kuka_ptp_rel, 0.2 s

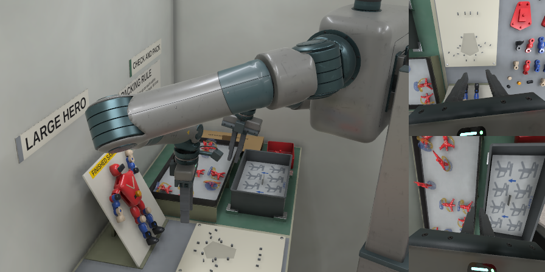R joints 34 32 -60 122 -141 101 141, 475 -129 142, 16 4 -99, -94 -29 -17, 14. L joints 75 53 -114 131 -122 70 113, 394 259 152, 0 0 -100, -47 88 0, 54. Torso joints 912. Base. Camera -278 1175 907, 51 -75 -41, -82 -57 2

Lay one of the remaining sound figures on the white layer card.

R: PTP_REL {A1 1.72, A2 -2.28, A3 -0.27, A4 -2.77, A5 -0.88, A6 -0.98, A7 0.46}
L: PTP_REL {A1 0.04, A2 0.04, A3 0.01, A4 0.08, A5 0.01, A6 0.03, A7 0.02}
